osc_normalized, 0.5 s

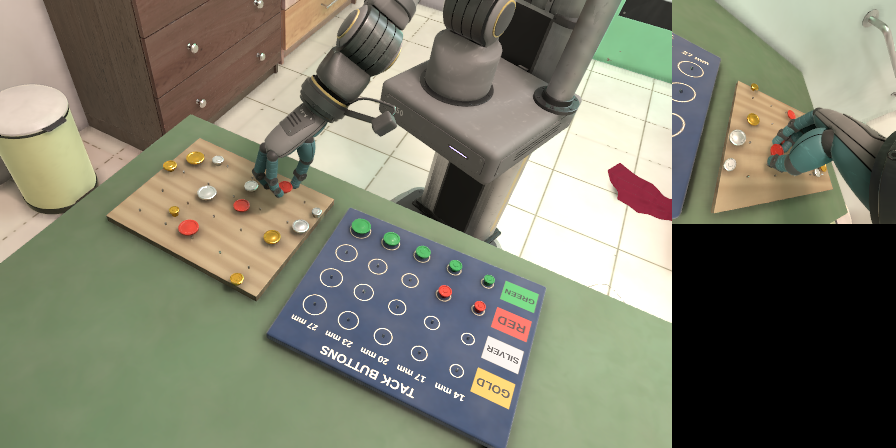R 557 77 59, 4 -1 -100, 96 -26 4, 14, tips 13 26 105, 21 52 106, 5 53 105. Base. Camera 863 470 553, -48 -45 -75, -74 66 7

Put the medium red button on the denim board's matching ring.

[-0.161, 0.683, 0.010, 0.002, 0.007, 0.428, 1.00, 0.000, 0.000, 0.000, 0.000, 0.000, 0.000, 0.000, 0.000, 0.000, 0.000, 0.000, 0.000]
